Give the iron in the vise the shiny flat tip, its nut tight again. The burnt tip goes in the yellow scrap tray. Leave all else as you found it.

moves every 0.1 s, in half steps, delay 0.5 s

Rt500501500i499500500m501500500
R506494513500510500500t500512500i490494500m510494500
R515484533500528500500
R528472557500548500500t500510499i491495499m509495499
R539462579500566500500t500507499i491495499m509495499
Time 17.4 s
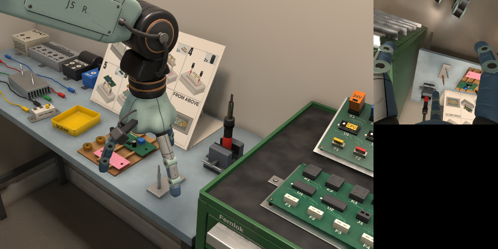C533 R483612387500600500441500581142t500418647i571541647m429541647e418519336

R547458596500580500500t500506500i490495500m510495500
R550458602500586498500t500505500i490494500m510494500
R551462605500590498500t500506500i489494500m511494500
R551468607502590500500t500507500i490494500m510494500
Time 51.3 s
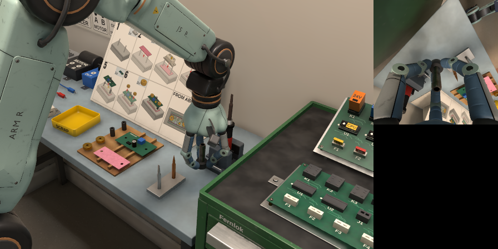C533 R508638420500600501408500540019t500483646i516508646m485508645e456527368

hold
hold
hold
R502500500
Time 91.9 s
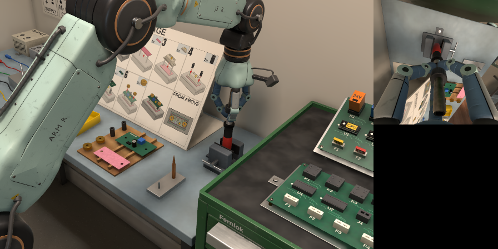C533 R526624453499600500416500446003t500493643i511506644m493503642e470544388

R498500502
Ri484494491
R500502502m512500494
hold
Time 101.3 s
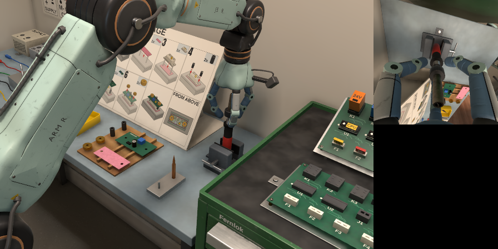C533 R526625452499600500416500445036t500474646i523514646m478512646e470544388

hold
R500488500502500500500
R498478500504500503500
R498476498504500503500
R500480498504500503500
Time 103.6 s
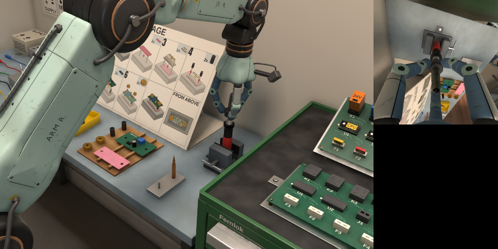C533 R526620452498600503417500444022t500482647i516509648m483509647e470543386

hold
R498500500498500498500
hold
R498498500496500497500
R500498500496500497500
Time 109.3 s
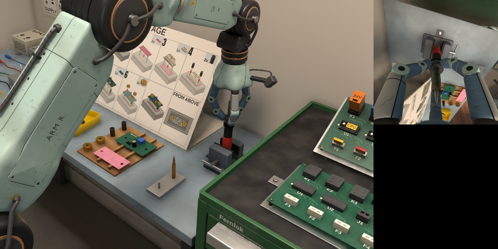C533 R526625452502600500416502446019t500483646i516508646m485509646e469543387

R498502500498602500500
R498502500500602500500
R498502500500602500500
R498502500500602500500
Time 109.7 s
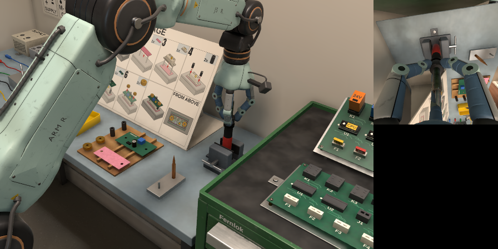C533 R526625452500600500401500487019t500484646i517508646m485509646e470544388

R498502500500602500500
R496502499500602500500
R496502501500600500500
R498502502500602500500
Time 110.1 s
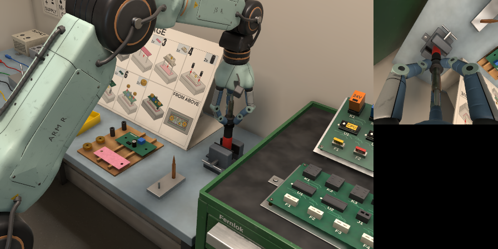C533 R526625452500600500419500559019t500483646i516508646m485509646e470544388

R498502502500604500500
R498502502500604500500
R498502502500602500500
R498502502500602500500
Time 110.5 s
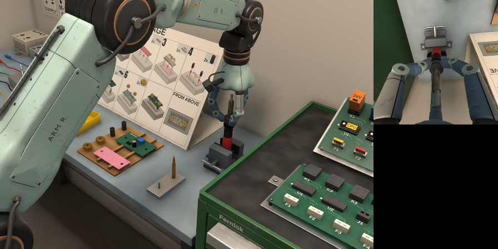C533 R526625452500600500483500599019t500484646i516508646m485509646e470544388

R498502502500602498500
R497502504500602498500
R499502504500600498500
R500502502500602500500t501514493i481489489m516490491
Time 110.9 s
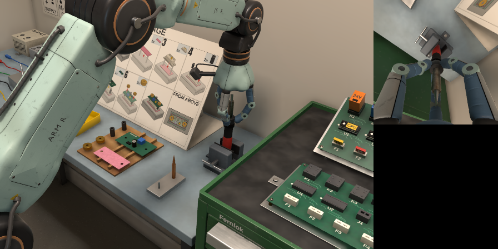C533 R526625452500600500557500582019t500484646i516508646m485509646e470544388

R500502502500602500500
R500502502500602498500
R500502502500602498500
R500502502500602498500
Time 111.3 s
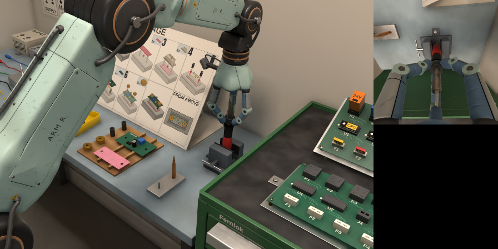C533 R525625452500600500598500519019t500484646i516509646m485509646e470544388

R500502502500602500500
R500502500500602500500
R500502500500602500500
R500502500500600498500
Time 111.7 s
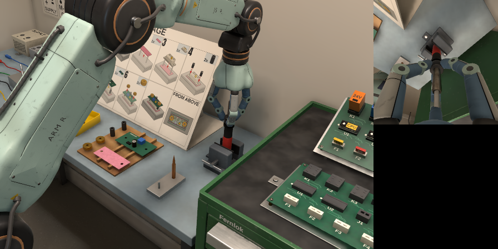C533 R525626452500600500583500445019t500484646i516509646m485509646e470544388

R500502500498594498500
R500502500498558500500
R500502500500520500500
hold
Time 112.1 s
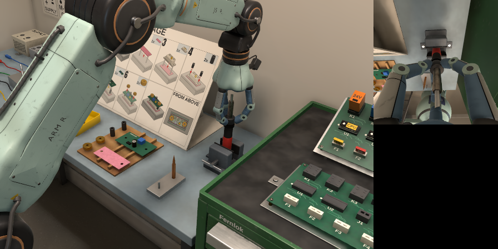C533 R525626452500600500521500402019t500484646i516509646m485509646e470544388

hold
R500502500500496500500t501511495i485492492m512493494
R500502500500494500500t500504498i495497497m504497498
R498502500500490500500t500499500i501500500m499500500
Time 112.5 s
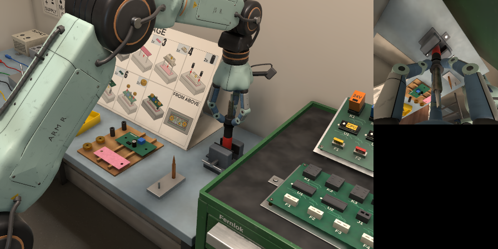C533 R526626452500600500459500409019t500484646i517509646m485509646e470544388

R500502500500480500500t500497500i503501500m497502500
R500500500500446502500t500495500i504502500m496503500
R500500500500412502500t500493500i504503500m495504500
R500500500500396500500t500495500m497502500
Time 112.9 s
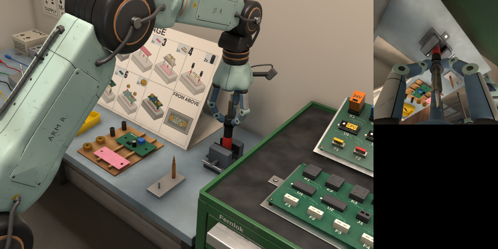C533 R526626452501600500458500409019t500484646i516509646m485509646e470544388

R500500500500394500500i500501500
R500498500500394500500
R500500500500394500500
R500500498500394500500
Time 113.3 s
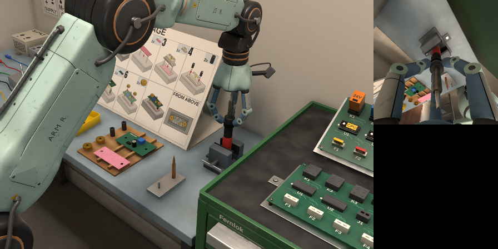C533 R525626452500600500478500402026t500480646i520510646m482510646e470544388

R500500500500394502500
R500500500500394502500
R500500500502394502500
R500498498502394500500
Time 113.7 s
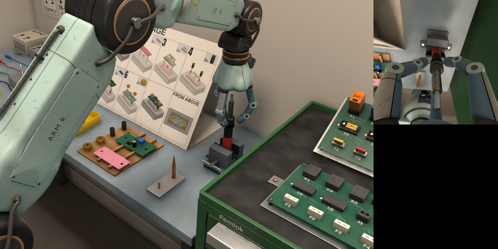C533 R525626452500600500554500416033t500476646i522512646m479512646e470544388

R500500500500394500500
R500500500500392500500
R502500500500394500500
R502500500500394500500
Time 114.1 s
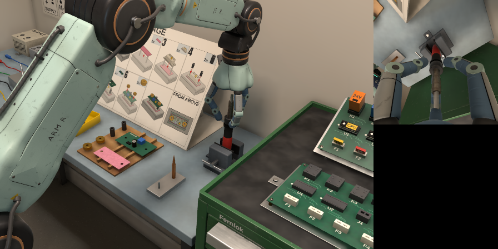C533 R525626452500600500598500482033t500476646i521512646m479512646e470544388

R500500500500392502500
R500500500500394502500
R500500500500394500500
R498500500500394500500
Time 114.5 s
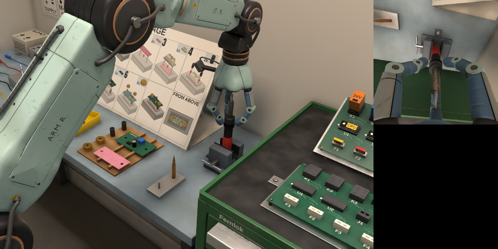C533 R525626452500600500581500559033t500476646i521512646m479512646e470544388

R498500500500394500500
R500500500500394500500
R500500500500394500500
R500500500500394500500
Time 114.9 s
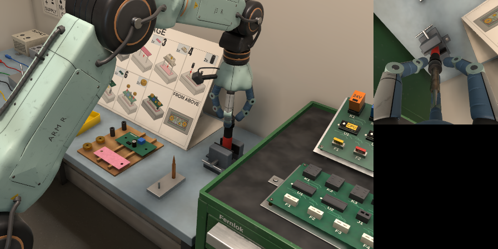C533 R526626452499600500512500599033t500476646i521512646m479512646e470544388

R500500500500394500500
R500500500500394500500
R500500500500394500500
R500500500500394500500
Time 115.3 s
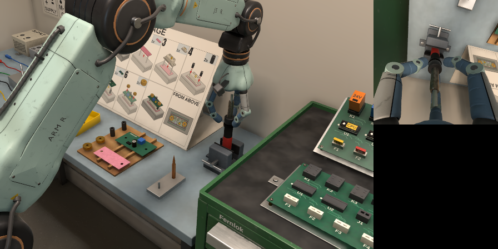C533 R525626452500600500437500578033t500476646i521512646m479512646e470544388

R500500500500400502500
R500500500500438500500
R500500500500478500500
hold
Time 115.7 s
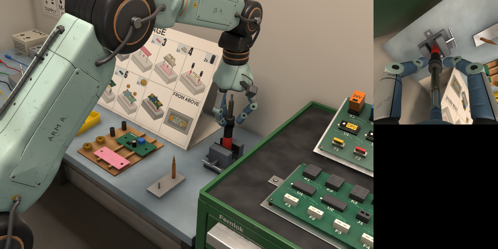C533 R525626452500600500400500508033t500476646i521512646m479512646e470544388

hold
R502500500500502500500t500504500i496498500m503498500
R502500500500504500500
R502500500t500504500i496498500m503498500
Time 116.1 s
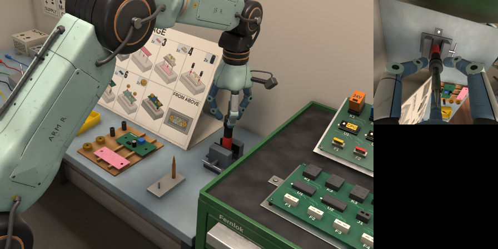C533 R526626452500600500417500444033t500476646i521512646m479512646e470544388

R502500500500502500500t500504500i496498500m504498500
R500500500500502500500t500504500i501500500m503498500
R500500500500510500500t500504500i501500500m499500500
R500500500500548500500t500501500i498498499m501499499
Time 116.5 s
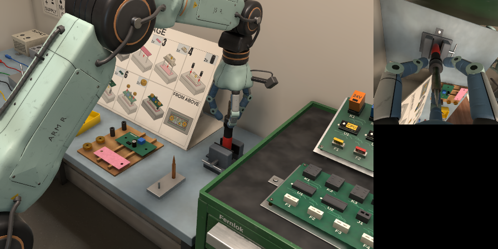C533 R526626452500600500418500443031t500476646i520512646m480512646e470544388

R500500500500586500500t500505497i490494496m509495496
R500500500500602500500t500511494i483491492m515491492
R500500500500606498500t500515492i480490489m518490490
R500500500498610498500t500514493m516491491
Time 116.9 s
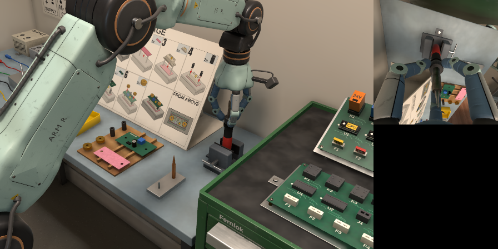C533 R526625452500600500417500445023t500482646i518511647m483510647e470544388

R500500500500608500500
R500500500500606500500
R498498500500608500500
R498500500500610500500
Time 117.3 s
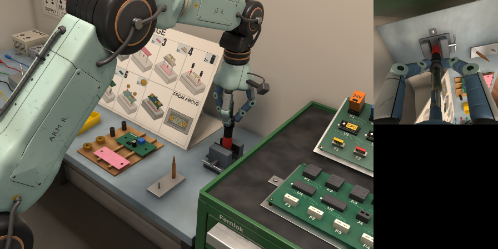C533 R526626452500600500400500496020t500483646i517509646m485508645e470544388

R498500500500608500500
R498498502500608500500
R500500502500608500500
R500500502500608500500
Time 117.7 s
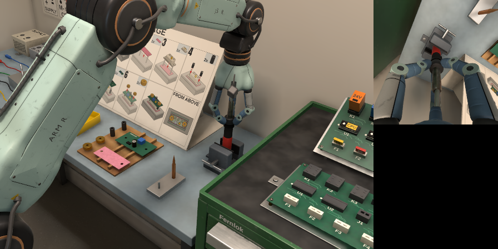C533 R526626452500600500429500570019t500483646i517509646m486508645e470544388

R500498502500608498500i482490490
R499500504500608498500
R499500504500608500500
R499498504500610500500
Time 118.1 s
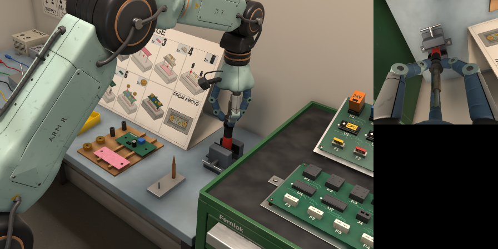C533 R526626452500600500503500600019t500483646i516509646m485507645e470544388

R501500504500608500500
R501500504500608498500
R501498504500608498500
R502500502500608498500i484489490m517493491
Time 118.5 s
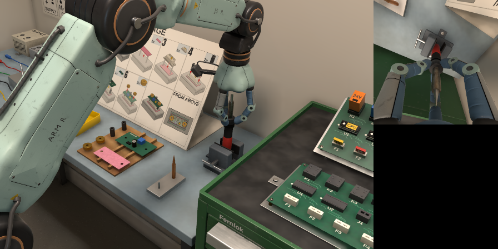C533 R526626452500600500575500566019t500483646i516508646m485507645e470544388

R502500502500608498500
R502500502500608500500
R504500503500608500500
R504500503500608498500
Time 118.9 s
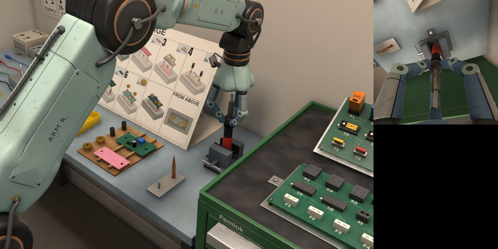C533 R526626452500600500599500490019t500483646i516509646m485507645e470544388

R502500502500608498500
R502500502500608498500
R504500501500600498500
R502498500500562500500
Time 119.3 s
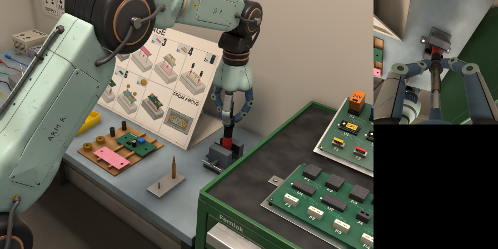C533 R526626452500600500560500420019t500483646i516508646m485507645e470544388

R502498500500522500500
Rt500511495i485490492m514493493
Rt500509496i487491493m512494494
Rt500508497i489493495m510495495
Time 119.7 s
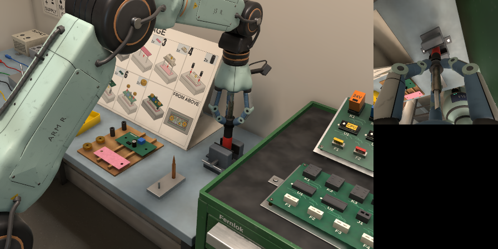C533 R526626452500600500483500401019t500483646i516509646m485508645e470544388

R502500500500498500500t500503499i496497499m504498499
R502500500500496500500t500499500i501500500m499500500
R502500500500490500500t500497500i502501500m498501500
R502500500500480500500t500496499i504502499m497502499
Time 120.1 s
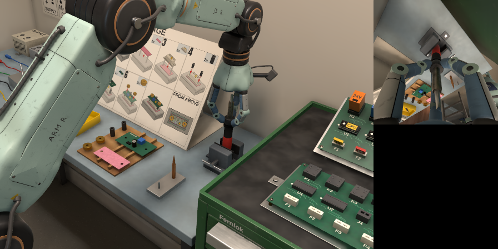C533 R526626452500600500456500410019t500483646i517509646m485508646e470544388

R502500500500448500500
R500500498500412500500t500498500i502501500
R500500498500396500500m499501500
R500500500500392500500
R500500500500392500500t500499501m499501501
